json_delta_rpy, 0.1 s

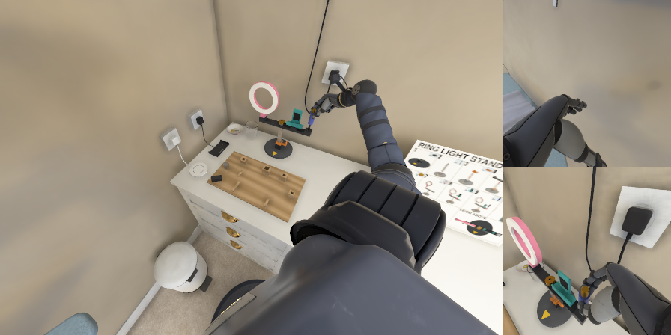R 426 -720 281, 40 31 -86, 63 -78 1, 17, tips 15 30 124, 23 62 125, 6 62 125, -10 43 56, -22 41 51. L 428 500 429, 76 -21 -61, -26 -96 0, 96, tips 15 12 123, 21 -106 124, 4 -106 125, -13 -107 122, -28 -104 102. Base. Head -42 49. Camera 108 -52 703, 48 -43 -76, -67 -74 0

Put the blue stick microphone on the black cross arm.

{"right": {"position": {"x": -0.3, "y": 0.3, "z": -0.7}, "rotation": {"roll": 0.2, "pitch": 0.2, "yaw": -0.2}, "grip": 0.02}}
